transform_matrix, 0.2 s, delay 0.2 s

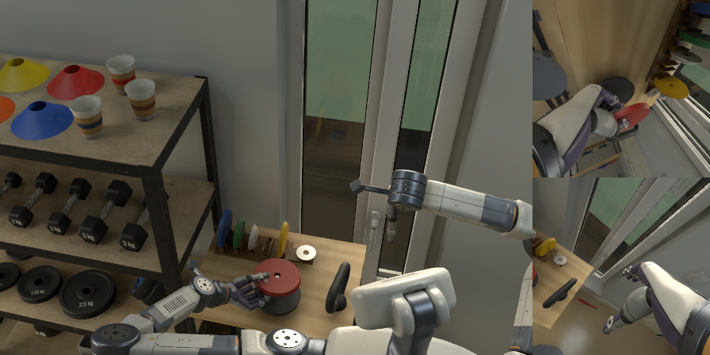R 449 51 390, 0 0 -100, 100 0 0, 96, tips 15 -12 123, 21 106 124, 4 106 125, -13 107 122, -28 104 102. L 423 362 118, 68 -73 7, -9 0 100, 6, tips 15 -36 124, 21 -57 126, 3 -57 124, -13 -56 122, -28 -53 109. Base. Camera -564 80 1408, 72 20 -67, 24 -97 -3
right matrix: 0.000 1.000 -0.001 0.449 1.000 0.000 0.000 0.051 0.000 -0.001 -1.000 0.390; gripper: 0.096; thumb: 0.015 -0.012 0.123; index: 0.021 0.106 0.124; middle: 0.004 0.106 0.125; ring: -0.013 0.107 0.122; little: -0.028 0.104 0.102
left matrix: 0.723 -0.095 0.685 0.423 0.688 0.001 -0.726 0.362 0.068 0.996 0.066 0.118; gripper: 0.006; thumb: 0.015 -0.036 0.124; index: 0.021 -0.057 0.126; middle: 0.003 -0.057 0.124; ring: -0.013 -0.056 0.122; little: -0.028 -0.053 0.109
base: 0.000 0.000 0.000

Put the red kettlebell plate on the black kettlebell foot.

right matrix: 0.000 1.000 0.000 0.448 1.000 0.000 0.001 0.050 0.001 0.000 -1.000 0.390
left matrix: 0.724 0.047 0.688 0.413 0.689 -0.084 -0.720 0.369 0.024 0.995 -0.094 0.110; thumb: 0.015 -0.034 0.125; index: 0.022 -0.059 0.126; middle: 0.003 -0.059 0.125; ring: -0.013 -0.058 0.122; little: -0.028 -0.055 0.109
